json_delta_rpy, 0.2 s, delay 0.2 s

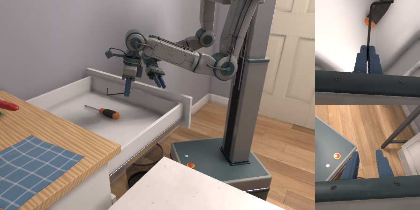R 345 -105 733, -25 80 -55, 75 52 41, 30. L 561 284 883, 19 -2 -98, -18 -98 -2, 3. Camera 610 1221 1312, -16 -87 -46, -98 18 1

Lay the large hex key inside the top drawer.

{"left": {"position": {"x": 12.7, "y": 14.5, "z": -27.7}, "rotation": {"roll": 4.4, "pitch": -0.3, "yaw": -0.9}, "grip": 0.00}}
